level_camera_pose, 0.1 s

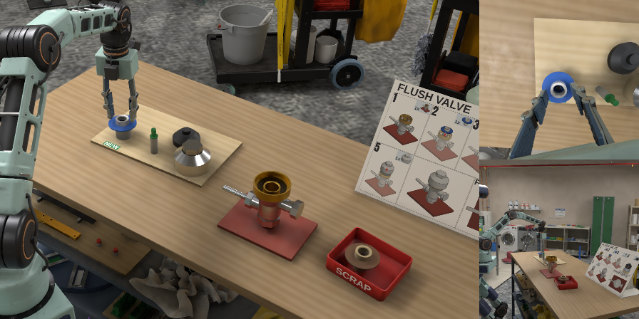R -274 947 1377, 0 100 0, 98 0 -19, 50. Base. Camera 1038, 3 62 78, 100 -5 0
R431737594500600500598500481050 B500500500

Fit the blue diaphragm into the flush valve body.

R431739594500600500598500481050
